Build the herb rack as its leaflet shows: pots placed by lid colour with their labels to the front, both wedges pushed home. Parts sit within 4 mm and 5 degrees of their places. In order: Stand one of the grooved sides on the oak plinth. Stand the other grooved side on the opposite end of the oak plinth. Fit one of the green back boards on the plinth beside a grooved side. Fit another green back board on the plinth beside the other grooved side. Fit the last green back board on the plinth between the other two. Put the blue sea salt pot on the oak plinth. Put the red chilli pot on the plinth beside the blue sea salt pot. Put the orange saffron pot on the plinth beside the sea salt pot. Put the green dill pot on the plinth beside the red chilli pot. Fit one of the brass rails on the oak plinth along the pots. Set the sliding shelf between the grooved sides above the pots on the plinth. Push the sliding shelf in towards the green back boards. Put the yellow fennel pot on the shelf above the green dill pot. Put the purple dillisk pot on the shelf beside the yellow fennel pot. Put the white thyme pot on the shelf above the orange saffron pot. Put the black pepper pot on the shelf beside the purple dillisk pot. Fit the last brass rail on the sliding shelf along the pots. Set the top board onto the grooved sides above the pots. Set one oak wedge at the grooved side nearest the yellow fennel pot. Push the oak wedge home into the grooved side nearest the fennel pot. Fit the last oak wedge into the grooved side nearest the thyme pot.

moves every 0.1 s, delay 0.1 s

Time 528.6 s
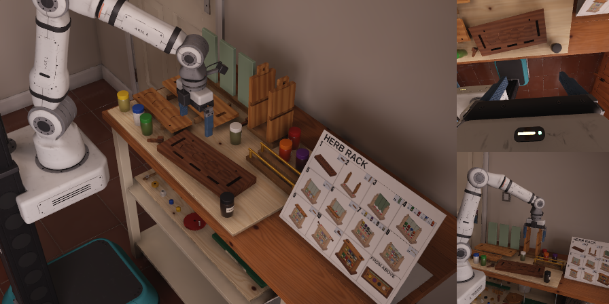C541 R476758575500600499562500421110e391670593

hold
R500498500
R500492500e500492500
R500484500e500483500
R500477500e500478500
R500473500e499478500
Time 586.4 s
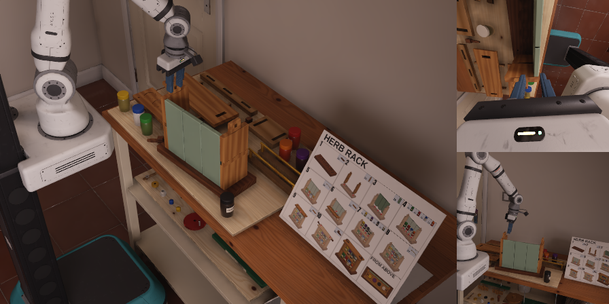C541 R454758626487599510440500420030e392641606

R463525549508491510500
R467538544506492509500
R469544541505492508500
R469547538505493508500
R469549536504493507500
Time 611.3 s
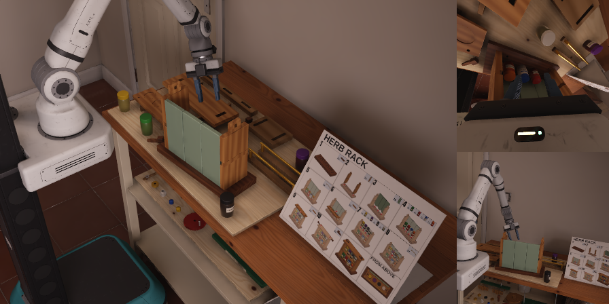C541 R484784643523588458596473497047e425659636

R493500524494462498500
R489502523494463499500
R486504523494463500500
R483505522494463501500
R479506520494463502500
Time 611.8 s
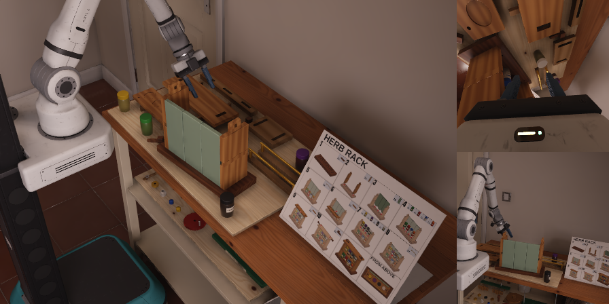C541 R478785655549583473575476562055e416656640

R476508519493463503500
R474510519493463504500
R472511519493463504500
R470512519493463505500
R469514519493463505500
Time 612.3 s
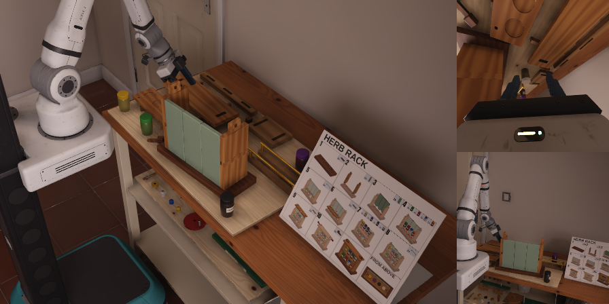C541 R463790665553585498519491598055e411654642

R470516519493465505500
R475518516494472504500
R481519512496479503500
R490518506498489502500
R497515502500496501500
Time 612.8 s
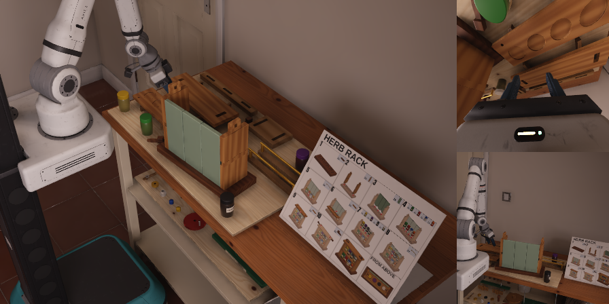C541 R452800673546588512474500597055e412658649

R500508501
R500502500
hold
hold
hold
R500500500 B493500500
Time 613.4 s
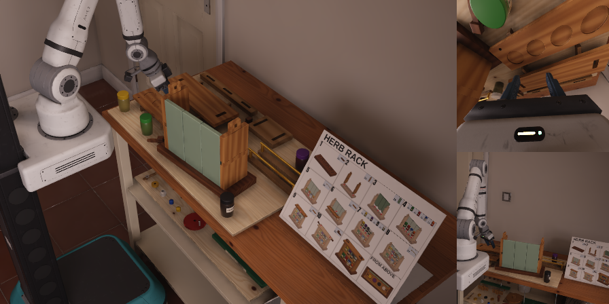C541 R452802673545588513473499596055e414660650

B481500500
B468500500
B460500500
B455500500
B455500500
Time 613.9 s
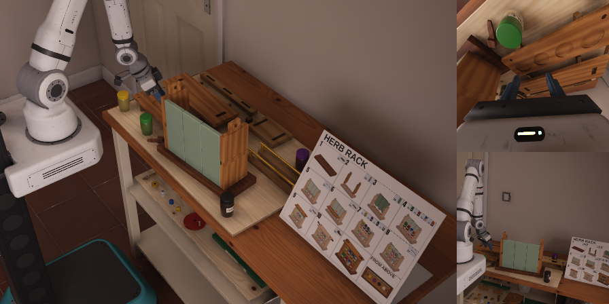C541 R440802664545588513473499596055e400660640

B460500500
B469500501
B482500501
hold
hold
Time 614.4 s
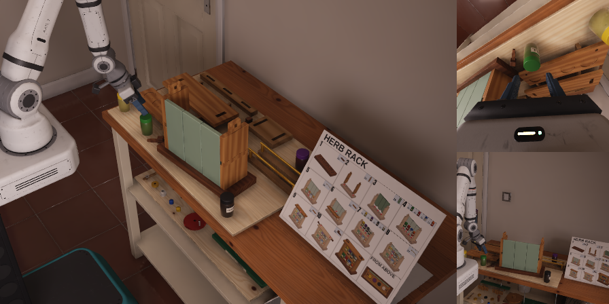C541 R428802654546588513473499596055e390660632

hold
hold
hold
hold
B500500500
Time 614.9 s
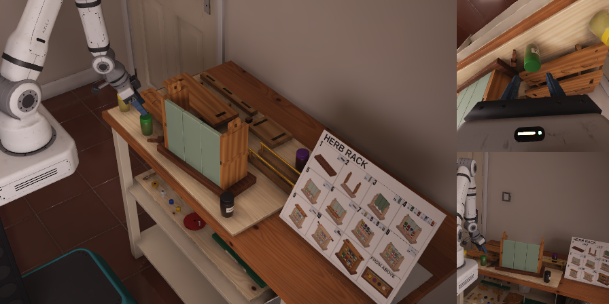C541 R428802655545588513473499596055e390660632

hold
hold
hold
hold
R500508500
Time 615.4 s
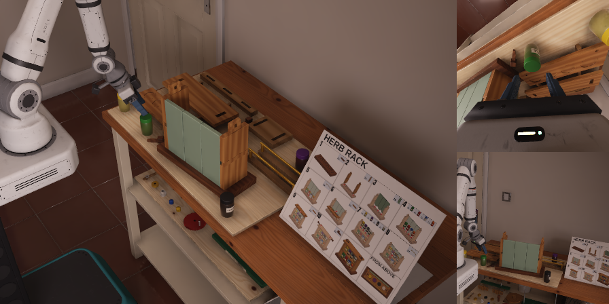C541 R428802655545588513473499596055e390660632

R501518501
R502525501
R501527501
R500523500
R500517500500500500460
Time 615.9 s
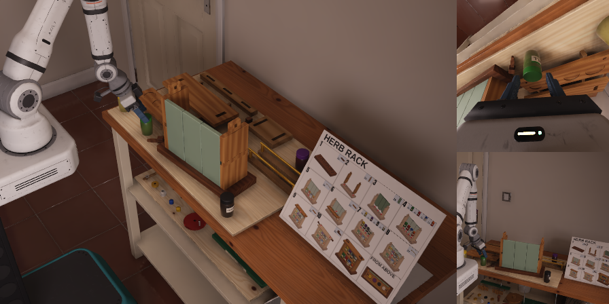C541 R428813655545588513473499596055e397670641

R500509500500500500460
R500502500500500500460
R500500500500500500460
R500500500500500500460
R500500500500500500490
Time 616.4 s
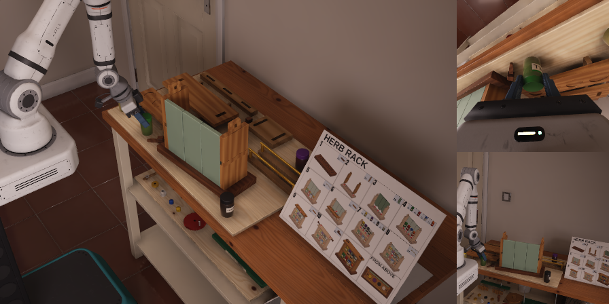C541 R428816655545588513473499596041e398672642

R500498500500500500490
R501490500500501499490
R505480500500502499500
R517469502501506498500
R532463503502512496500
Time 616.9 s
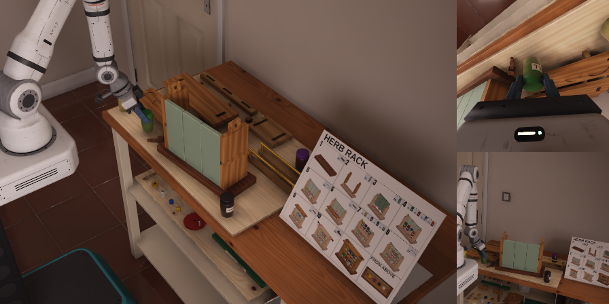C541 R431809655547587511477499597041e395666637

R545464505502516495500
R552469507502518495500
R556472507503520495500
R557472506503521495500
R558470501503522496500
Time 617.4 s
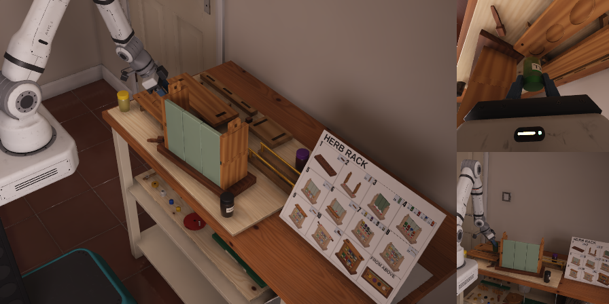C541 R459792658556583498511495599041e396661629

R558470494503523497500
R555472481502525498500
R549476468501527500500
R542487455501528502500
R535499446502528503500
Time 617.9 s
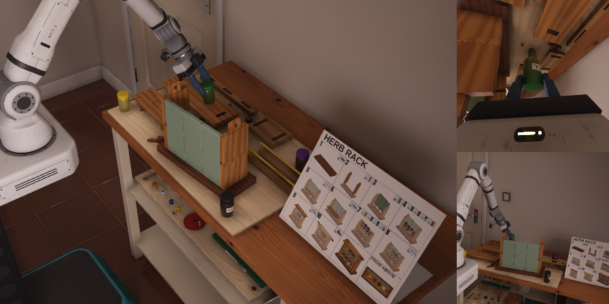C541 R486779646550583475555492583041e405664623

R529511441502528503500
R524518440502528503500
R519523440502527503500
R515526441502527502500
R508529442501527503500
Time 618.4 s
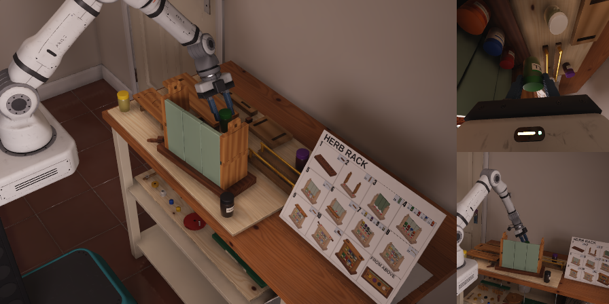C541 R498789614528587459589493546041e422673613

R500532446501526504500
R494533456501522504500
R491531469500516504500
R493525484500509502500
R496518494500504501500
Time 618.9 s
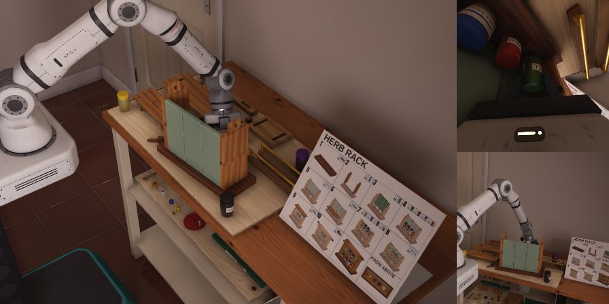C541 R497805594506589454599499512041e433685605

R498508499
R500502500
hold
hold
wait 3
R499503500
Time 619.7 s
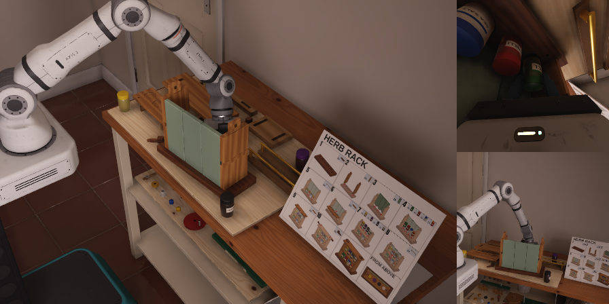C541 R496808594506589454599500511041e434686605

R498506500
R499508500
R500507500
hold
R500501500500500500510
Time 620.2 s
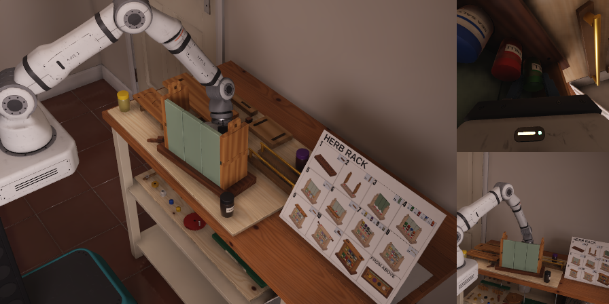C541 R496811594506589454599500512041e436688606

R500500500500500500506
hold
hold
hold
hold
R500491500
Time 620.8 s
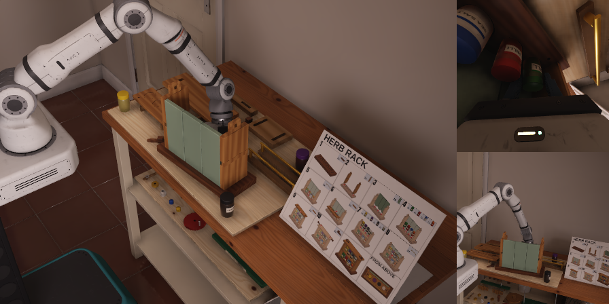C541 R496811594506589454599500512047e436688606

R500481500
R501473503500503499500
R504471507500508497500
R511474516501518494500
R518478523501528492500
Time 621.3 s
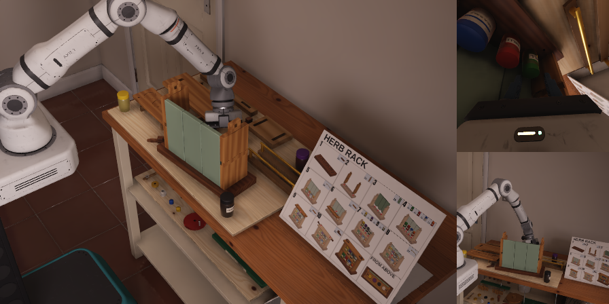C541 R498798597504589454600495498047e432683606

R523482524501534489500
R525484520500536488479
R524485511499537487500
R524486503499536486500
R523487496498536485500
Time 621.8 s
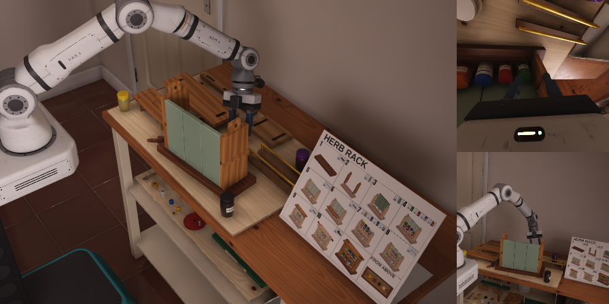C541 R511790606494589455575474439037e437692609

R521488492497535485500
R519489490496535485500
R517489488496535484500
R515490487495535484500
R513491487495535484500
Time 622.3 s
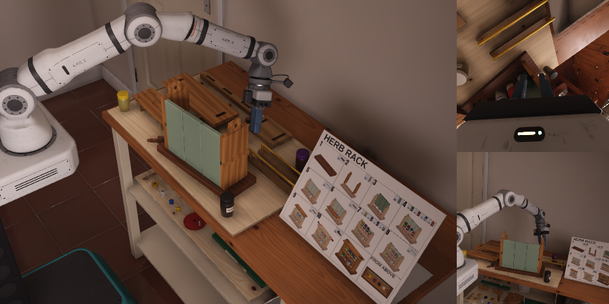C541 R520783601490588454514456411026e442700606

R512492487495535484500
R510493486494535484500
R508494486494534485500
R507497487494532485500
R506501489495528486500
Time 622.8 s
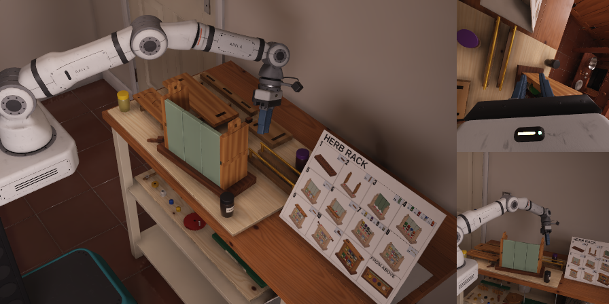C541 R526780594486587453448453429026e445708603

R505506491496523489500
R503511495497514494500
R501513498
R500509500500501499500
hold
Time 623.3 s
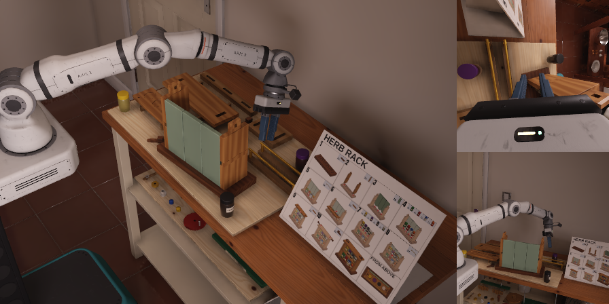C541 R527785591485587453428458445026e447713602

hold
hold
hold
B506500500
B515500500
B520500500
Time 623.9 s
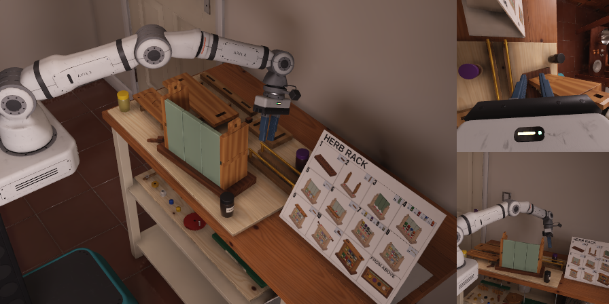C541 R529785593486587453428458445026e449713603

B517500500
B509500500
hold
hold
hold
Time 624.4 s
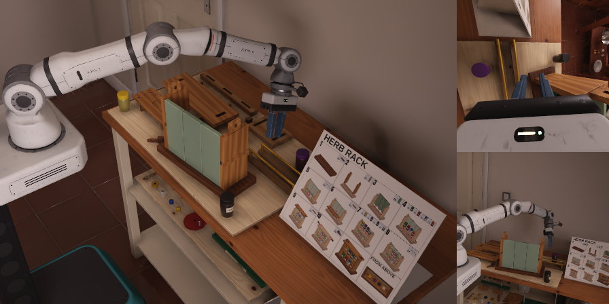C541 R533785596485587453428458445026e453713606

hold
hold
hold
R500508500
R500518500
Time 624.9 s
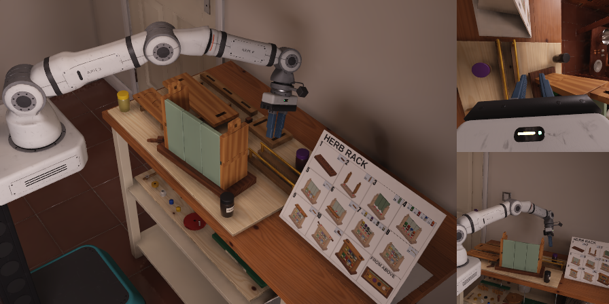C541 R533786596485587453428458445026e453713606

R500532500
R500541500
R500543500
R500537501
R500526501
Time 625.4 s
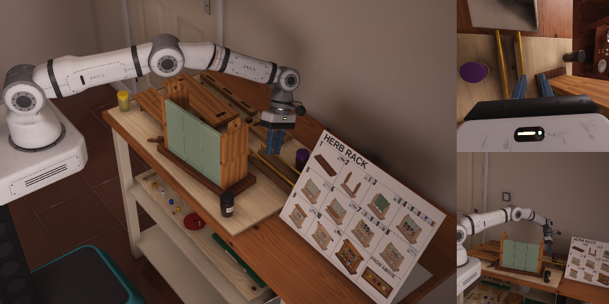C541 R533806596485587453428458445026e456725607

R500516500
R500508499
hold
hold
hold
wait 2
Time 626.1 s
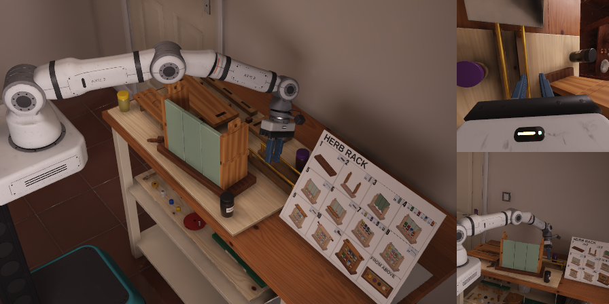C541 R533810596485587453428458445026e456728607

hold
R499509500
R499517501
R500521501
R501516500500500500474
R500510499
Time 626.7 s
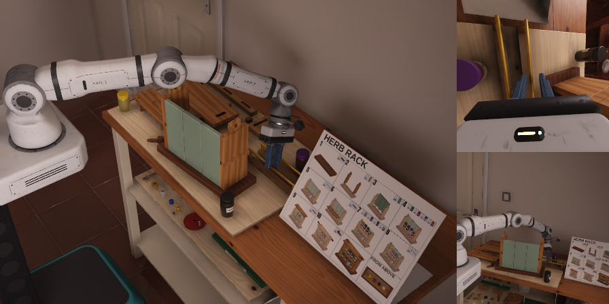C541 R533818596485587453428458445026e457735607

hold
R499500500
hold
hold
R500498500
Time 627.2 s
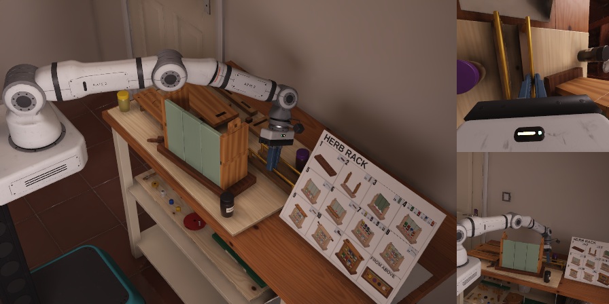C541 R533818596485587453428458445007e457735607

R500492500
R499484501
R494478506500499500500
R486476512
R477478518500498500500
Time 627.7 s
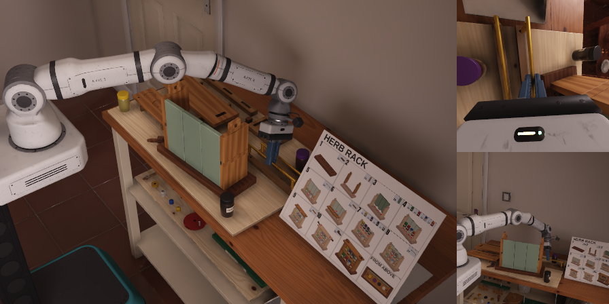C541 R531811598486587453429458444007e455724608

R470483523500496500500
R463487526500495500500
R458489527500495500500
R452492527500494500500
R449494525500494501500
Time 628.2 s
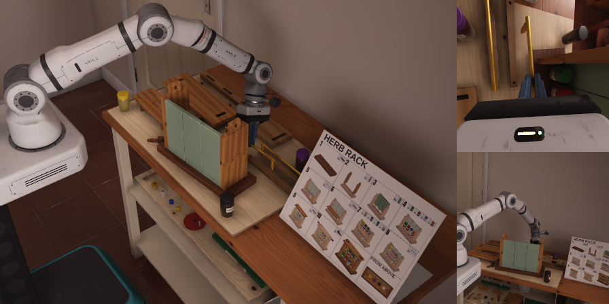C541 R511804612491587451434458437007e445698617

R448498519500496501500
R450503512
R461510502
R474514496500502501500
R487516495500503501500
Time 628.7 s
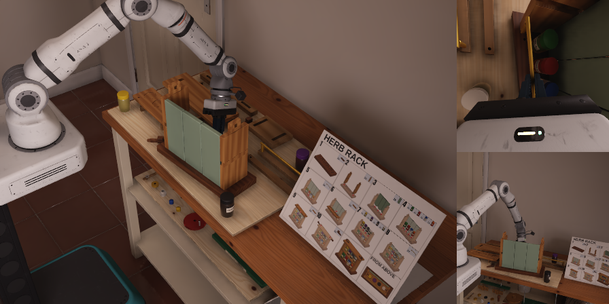C541 R488807616492587451436458435007e437687621

R496514498
R500508500
hold
hold
hold
hold
